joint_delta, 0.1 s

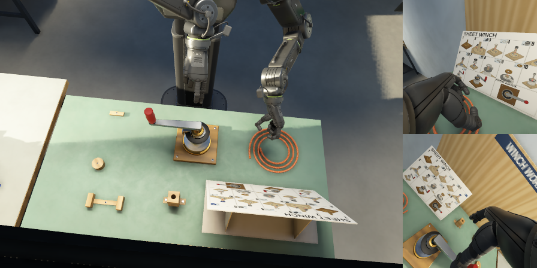R joints 133 6 -114 125 81 -67 112, 385 43 1153, 0 -7 -100, 99 10 -1, 81, tips 13 -10 103, 20 89 104, 6 89 105, -8 33 56, -18 32 51. L joints -23 37 -1 131 3 -61 95, 423 286 943, 46 -41 -79, -63 -78 4, 17, tips 14 -18 90, 14 -59 91, 6 -37 62, -8 -34 55, -18 -33 50. Torso joints 827. Camera 840 64 1819, -41 0 -91, -9 100 4

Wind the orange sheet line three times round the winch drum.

Rt500500500i500500500m500500500r500500500l500500500 L499387433461312428553495t500496500i500502500m500500500r500500500l500500500
